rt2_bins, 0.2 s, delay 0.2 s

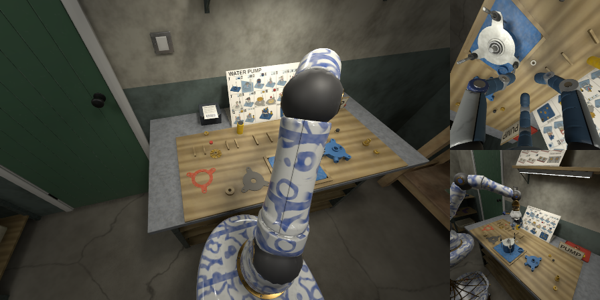R 466 -295 209, 0 -1 -100, 98 19 0, 39, tips 0 -27 147, 23 13 147, -24 14 146. Base. Camera 14 131 704, 62 -17 -77, -26 -97 0

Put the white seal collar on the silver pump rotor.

0 137 129 111 128 129 75 186 128 128 128 128 128 128 128 128 128 128 128 128
